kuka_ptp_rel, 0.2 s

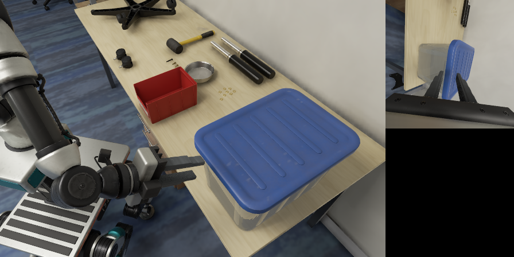R joints 102 32 -22 102 83 68 -35, -51 -601 277, 61 -60 -51, 37 -36 86, 40. Torso joints 147. Camera -366 -703 808, 62 20 -76, 25 -97 -4

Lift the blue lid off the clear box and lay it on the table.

PTP_REL {A1 -1.02, A2 1.46, A3 1.60, A4 1.42, A5 3.50, A6 -1.58, A7 -3.01}
